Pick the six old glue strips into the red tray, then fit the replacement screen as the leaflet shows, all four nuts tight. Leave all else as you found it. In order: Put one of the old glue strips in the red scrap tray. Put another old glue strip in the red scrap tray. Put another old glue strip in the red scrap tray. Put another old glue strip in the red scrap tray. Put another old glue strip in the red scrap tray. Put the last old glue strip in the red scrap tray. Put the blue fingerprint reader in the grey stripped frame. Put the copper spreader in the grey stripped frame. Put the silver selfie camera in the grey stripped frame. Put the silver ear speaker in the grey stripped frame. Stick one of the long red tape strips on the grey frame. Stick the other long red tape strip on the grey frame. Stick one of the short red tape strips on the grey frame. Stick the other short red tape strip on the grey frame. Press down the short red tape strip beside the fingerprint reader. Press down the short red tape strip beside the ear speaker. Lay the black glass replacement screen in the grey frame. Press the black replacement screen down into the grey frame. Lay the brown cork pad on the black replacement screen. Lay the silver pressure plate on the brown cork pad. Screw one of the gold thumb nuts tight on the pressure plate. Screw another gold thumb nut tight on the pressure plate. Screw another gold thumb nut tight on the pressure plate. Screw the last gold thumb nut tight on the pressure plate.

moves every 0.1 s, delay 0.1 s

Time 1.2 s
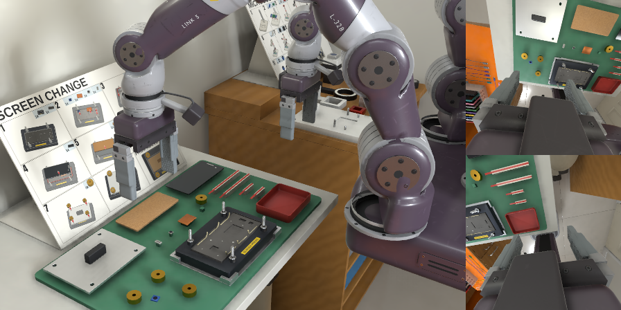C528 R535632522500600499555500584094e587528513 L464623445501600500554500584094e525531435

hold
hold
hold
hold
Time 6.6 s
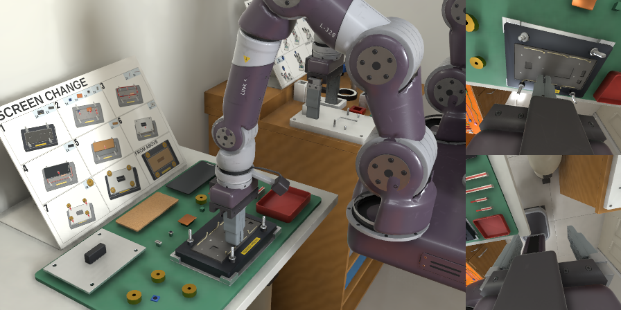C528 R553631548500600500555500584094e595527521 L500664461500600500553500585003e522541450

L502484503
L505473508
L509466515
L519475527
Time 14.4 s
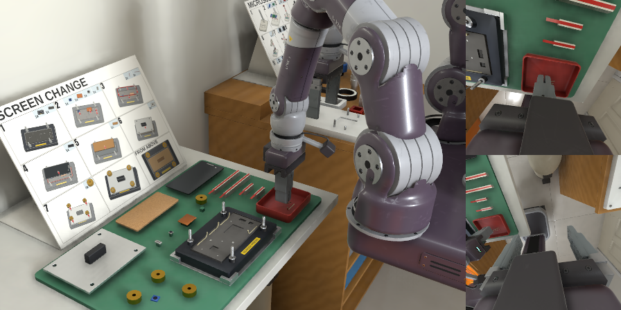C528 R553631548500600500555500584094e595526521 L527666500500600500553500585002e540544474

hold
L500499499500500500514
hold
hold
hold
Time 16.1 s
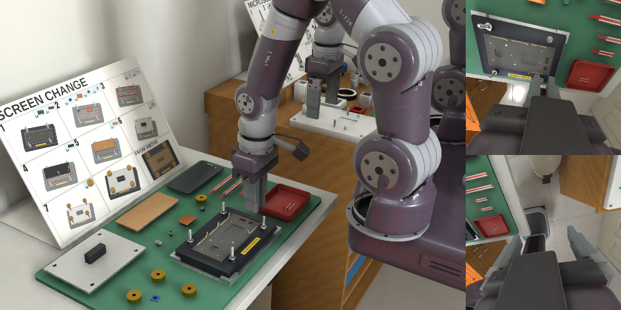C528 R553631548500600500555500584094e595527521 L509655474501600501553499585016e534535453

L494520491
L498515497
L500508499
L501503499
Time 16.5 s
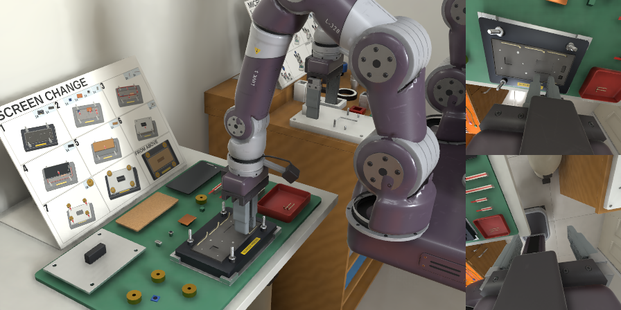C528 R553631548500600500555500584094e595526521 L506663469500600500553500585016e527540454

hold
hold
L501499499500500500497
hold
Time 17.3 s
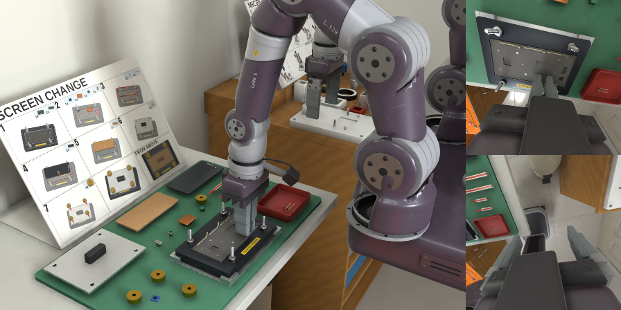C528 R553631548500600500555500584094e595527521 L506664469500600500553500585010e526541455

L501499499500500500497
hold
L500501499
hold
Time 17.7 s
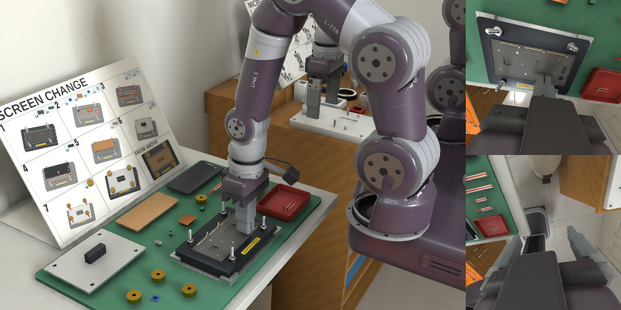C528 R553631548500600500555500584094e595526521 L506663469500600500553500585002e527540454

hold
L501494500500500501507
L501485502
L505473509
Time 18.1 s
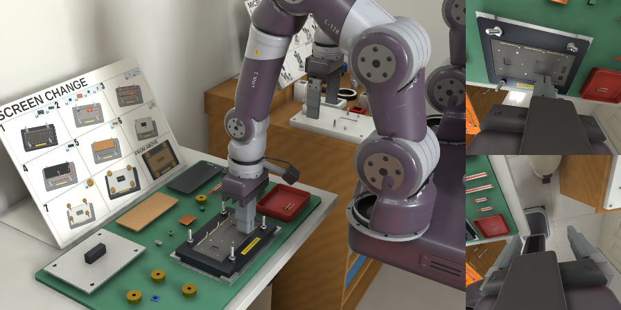C528 R553631548500600500555500584094e595527521 L506662469500600501553499585002e527540454

L510466517
L519475529
L527488540
L530495546
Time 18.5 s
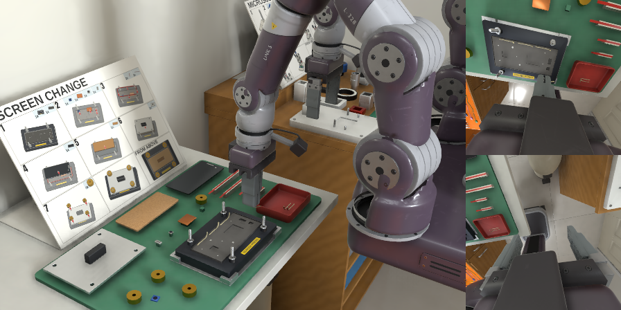C528 R553631548500600500555500584094e595527521 L510651477499600500553501585002e537533453

L530500545
L527512540
L522523532
L513528518
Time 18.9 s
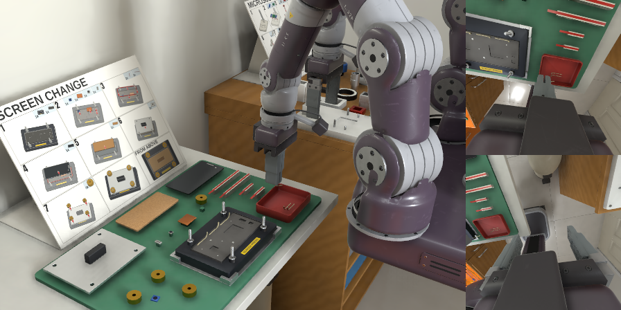C528 R553631548500600500555500584094e595526521 L522652496499600499553501585002e542536463

L505529506
L501523501
L501514499
L501506499
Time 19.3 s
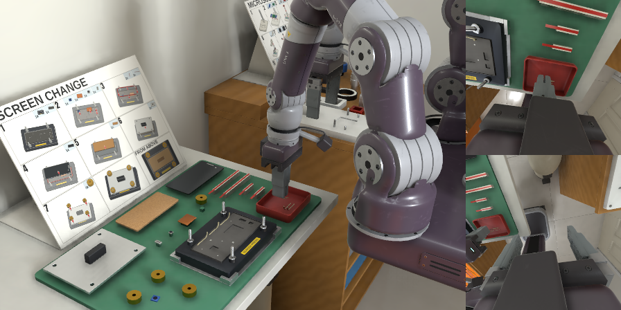C528 R553631548500600500555500584094e595526521 L525664501500600500553500585002e540544473

hold
L501500499
hold
L500499499500500500514
L500499499
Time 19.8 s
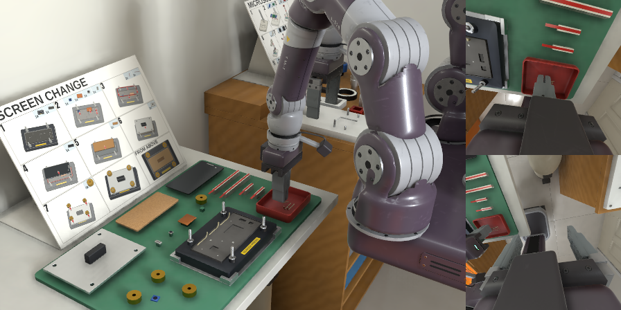C528 R553631548500600500555500584094e595527521 L526666501500600500553500585002e540545474

hold
hold
L500498499
L500492499
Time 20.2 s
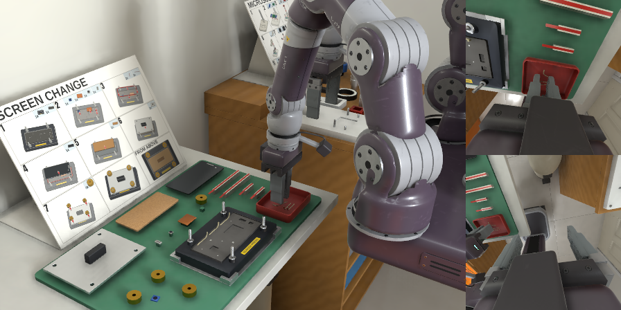C528 R553631548500600500555500584094e595527521 L526666501500600500553500585016e540545474

L497486496
L485487485
L472490473
L464494466
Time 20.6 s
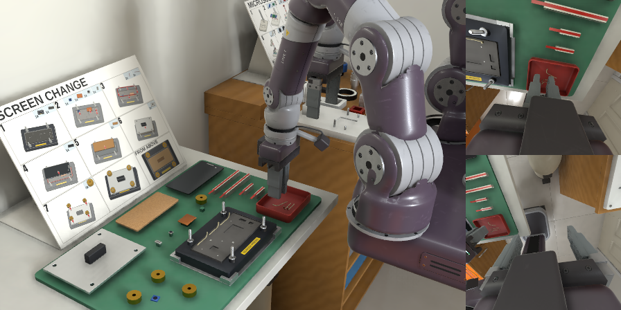C528 R553631548500600500555500584094e595527521 L522661498500600500553500585016e539542470

L461498464
L460500464
L463501466
L469503471
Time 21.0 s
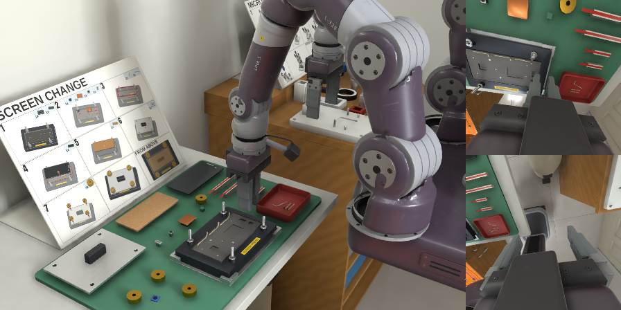C528 R553631548500600500555500584094e595527521 L505660484501600501553499585016e529540460

L476506477
L486508486
L495508493
L499505497
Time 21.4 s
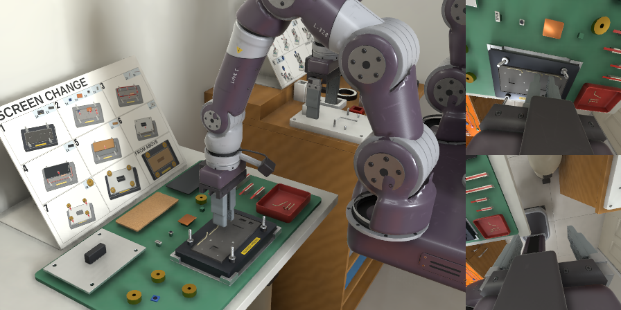C528 R553631548500600500555500584094e595526521 L495662474501600501553499585016e522543456

hold
hold
L501499500500500500497
hold
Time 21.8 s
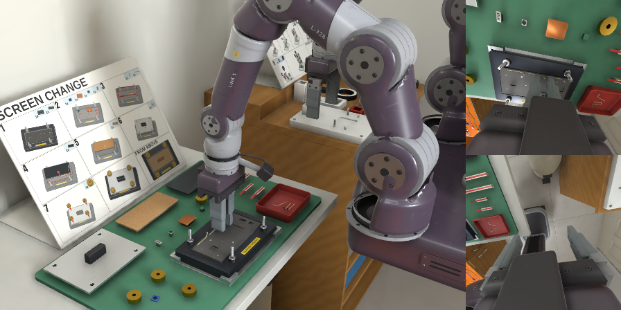C528 R553631548500600500555500584094e595526521 L494664473500600500553500585016e521544456

L500499500500500500497
L500499499500500500497
L501500499500500500497
hold
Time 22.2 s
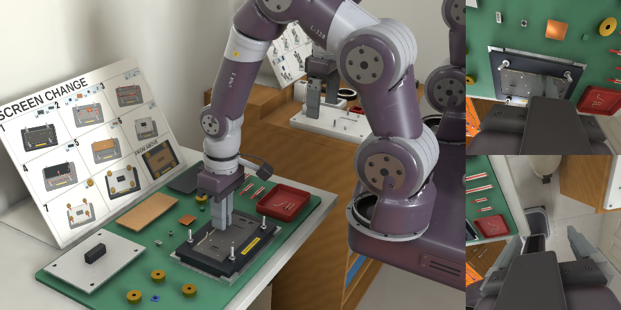C528 R553631548500600500555500584094e595527521 L494664473500600500553500585010e521544456

L501499500500500500497
hold
hold
hold
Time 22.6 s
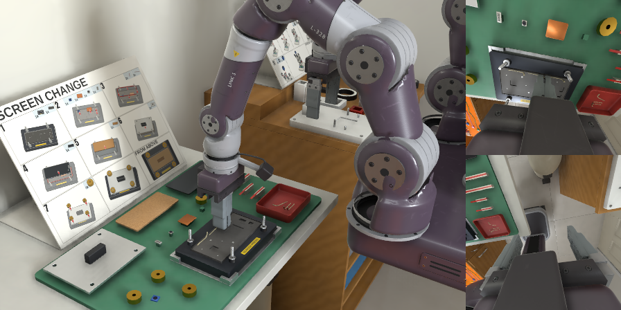C528 R553631548500600500555500584094e595526521 L494664473500600500553500585003e521544456

L501494498500500500500
L501486497500500500507
L504476498
L508469501500500500507
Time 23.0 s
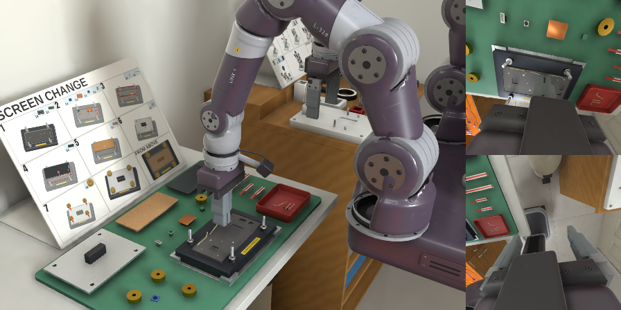C528 R553631548500600500555500584094e595527521 L494661473500600500553500585002e523542455

L519473512
L530484524
L535493531
L537498533
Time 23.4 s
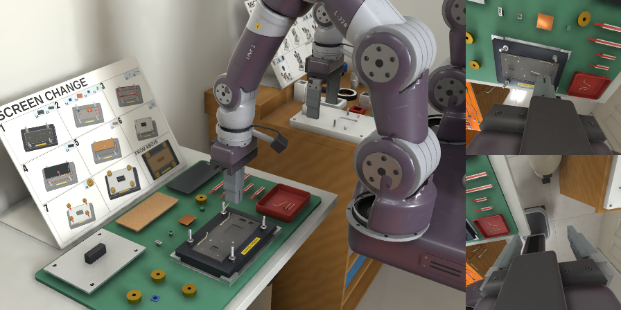C528 R553631548500600500555500584094e595527521 L502650478499600500553501585002e533535453

L537499534
L537499534
L537500533
L536504531
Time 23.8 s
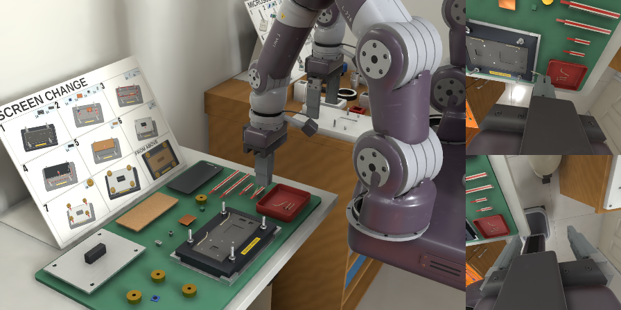C528 R553631548500600500555500584094e595527521 L518650493499600499553502585002e541535461

L528516525
L519527517
L510529509
L504525503
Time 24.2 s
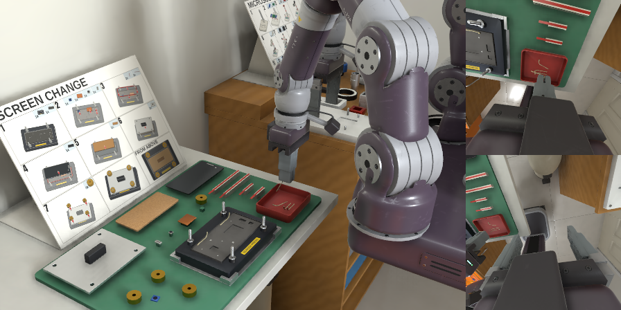C528 R553631548500600500555500584094e595526521 L530657504500600499553501585002e545540470

L501518500
Re500501500 L501511499e496506510
L501505499
hold
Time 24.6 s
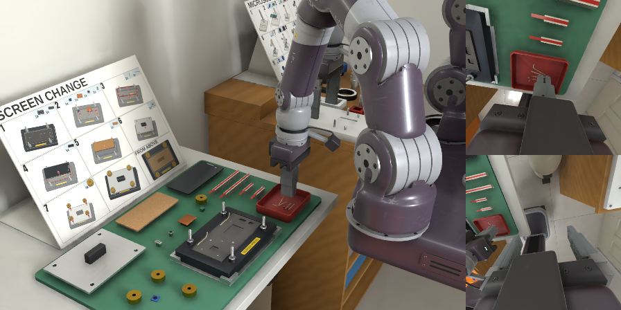C528 R553631548500600500555500584094e595527521 L531665505500600500553500585002e543545476

hold
L500499499
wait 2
L500499499500500500514
hold
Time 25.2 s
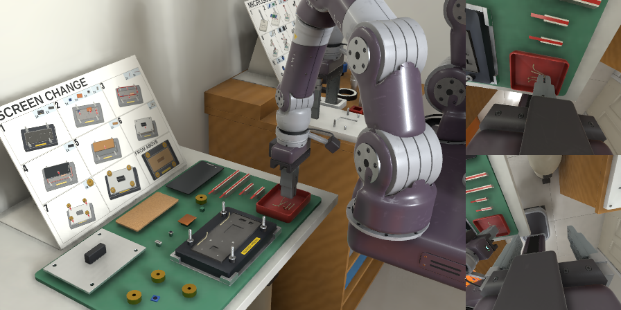C528 R553631548500600500555500584094e595527520 L531666505500600500553500585002e542545477

hold
hold
L500496499
L500490499
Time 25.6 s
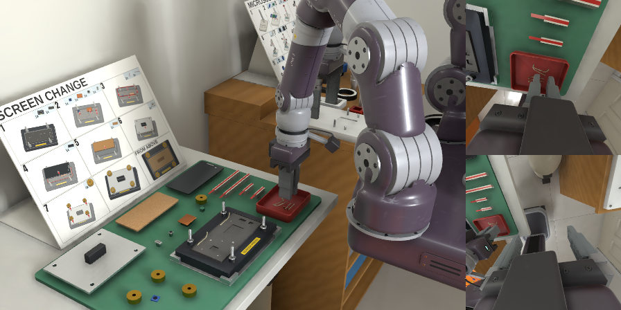C528 R553631548500600500555500584094e595527520 L530666505500600500553500585016e542545477

L492486492
L479487482
L468491475
L461496470
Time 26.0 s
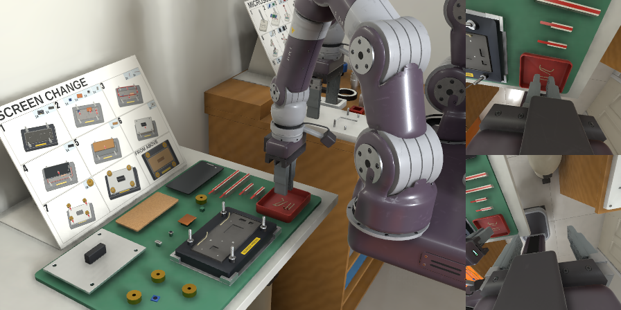C528 R553631548500600500555500584094e595527521 L526661502500600500553500585016e541541472

L459499468
L461500469
L466502473
L473505478
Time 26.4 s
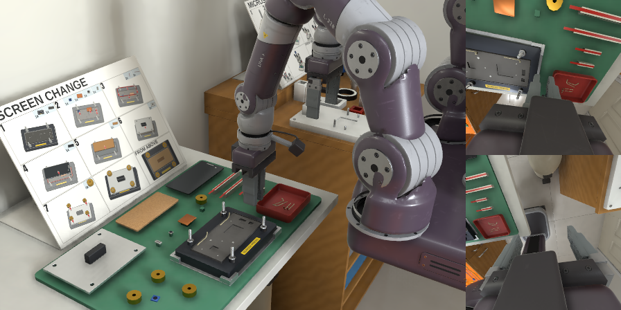C528 R553631548500600500555500584094e595527520 L509660489501600501553499585016e531541464

L482507485
L490508492
L497506496
L500503499
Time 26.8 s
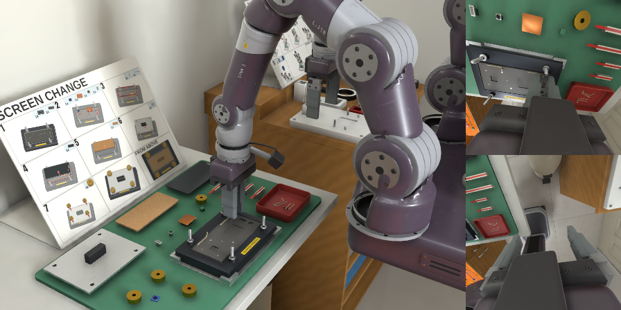C528 R553631548500600500555500584094e595527520 L500663482501600500553500585016e524543461

L501500499
hold
L501499499500500500497
hold
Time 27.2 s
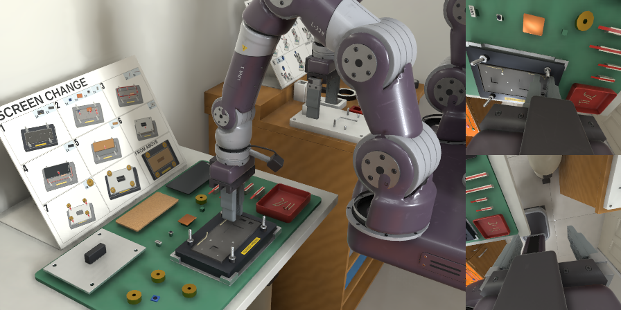C528 R553631548500600500555500584094e595527520 L500664482500600500553500585016e524543462

L501500500500500500497
L501500500500500500497
L501499499500500500497
hold
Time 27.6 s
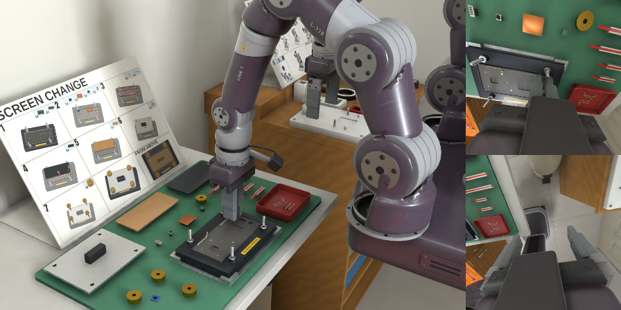C528 R553631548500600500555500584094e595527521 L500664482500600500553500585010e524544462

L500499499500500500497
hold
hold
hold
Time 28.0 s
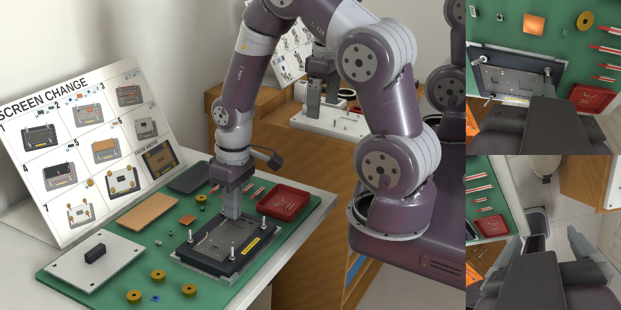C528 R553631548500600500555500584094e595527521 L500664482500600500553500585003e524543462

hold
L501500500500500500507
hold
L501500500501500500500
hold
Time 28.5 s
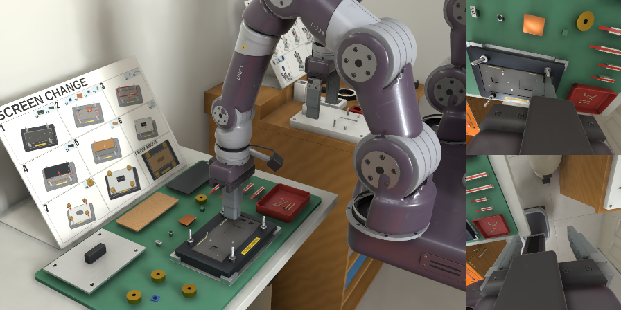C528 R553631548500600500555500584094e595527521 L500664482500600499553501585003e524544462

hold
hold
L501494499
L501486498
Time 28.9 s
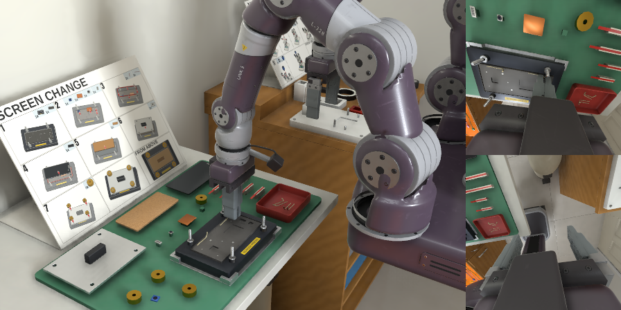C528 R553631548500600500555500584094e595527520 L499664482500600500553500585003e524543462

L503475498
L508468500500500500507
L520474512
L531484525
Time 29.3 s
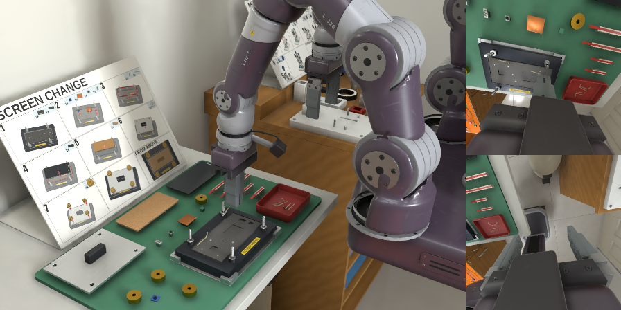C528 R553631548500600500555500584094e595527520 L501654481500600500553500585002e530537457

L536493531
L538498533
L538501533
L537504531
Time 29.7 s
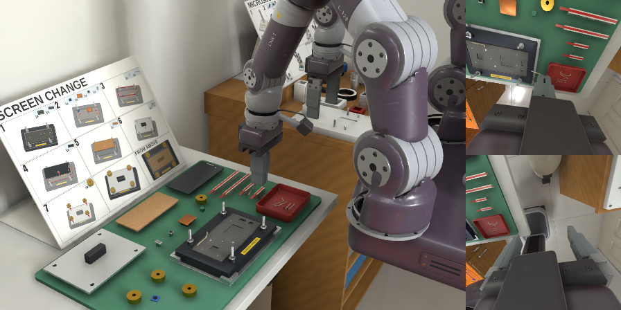C528 R553631548500600500555500584094e595527521 L515650494499600499553501585002e539535462

L530515525
L521526517
L510529509
L503526503
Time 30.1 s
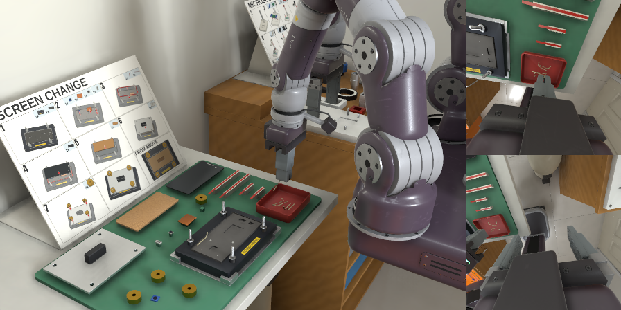C528 R553631548500600500555500584094e595527520 L528656505499600499553501585002e544540471

L501519500
L501511499
L501505499
hold
